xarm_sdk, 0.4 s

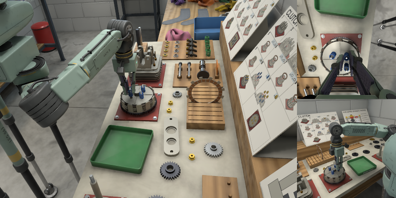R 577 76 114, 0 0 -100, -100 -1 0, 16. Base. Camera 832 -716 691, -18 77 -61, 98 16 -9
arm.set_servo_cartesian([576.9, 76.4, 114.2, 179.9, 0.1, -89.4])
arm.set_gripper_position(111)
base.move(0.0, 0.0, 0.0)

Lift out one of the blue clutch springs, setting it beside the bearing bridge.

arm.set_servo_cartesian([601.6, 54.0, 145.3, 179.9, 0.1, -89.3])
arm.set_gripper_position(1)
